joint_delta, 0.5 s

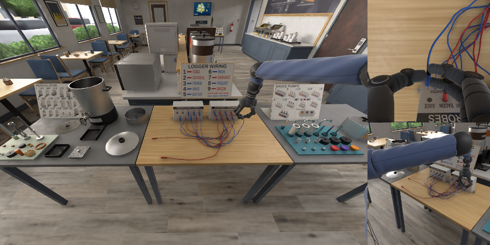R joints 107 42 -123 77 -69 15 39, 908 -444 120, 5 0 -100, 7 100 0, 2, tips 0 -15 159, 15 7 161, -15 12 160. Torso joints 685. Base. Camera 142 -7 711, 77 0 -64, 0 -100 0

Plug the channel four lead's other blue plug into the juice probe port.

R462441485388527532419498t500511493i500490494m500490495 T499 B500500500
